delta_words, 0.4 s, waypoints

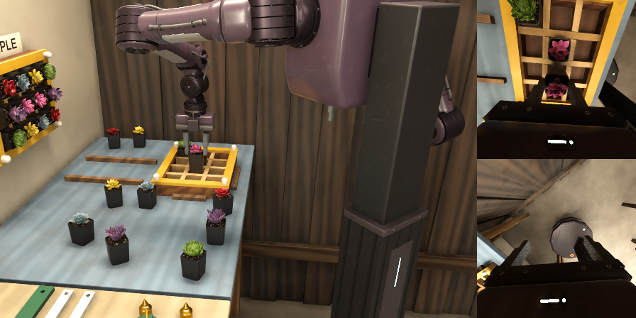R 372 439 1356, 0 100 0, 84 0 -55, 110. L -120 507 1235, 0 100 0, 100 0 -9, 45. Base. Camera 1411, 1 40 92, 100 -2 0

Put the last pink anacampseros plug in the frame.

R right 0 L down 36 tipaway 0 close 2 B500500500
